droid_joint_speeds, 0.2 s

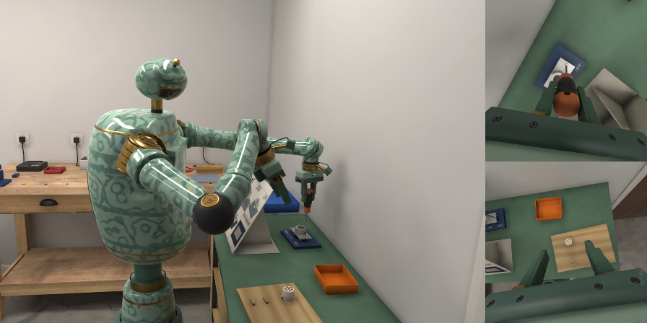R joints 69 47 -45 129 117 -133 -79, 439 -198 353, 47 12 -88, 25 -97 0, 62. L joints 82 26 -75 56 112 -113 7, 599 247 208, 0 1 -100, -85 -53 -1, 33. Torso joints 430. Base. Camera 305 -1270 686, 1 98 -21, 100 -1 4

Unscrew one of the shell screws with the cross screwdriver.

[0.00, 0.00, 0.00, 0.00, 0.00, 0.00, 0.00, 0.44, -0.11, -0.04, 0.27, 0.00, -0.13, -0.18, -2.06, 1.00, 0.000, 0.000, 0.000, 0.00]
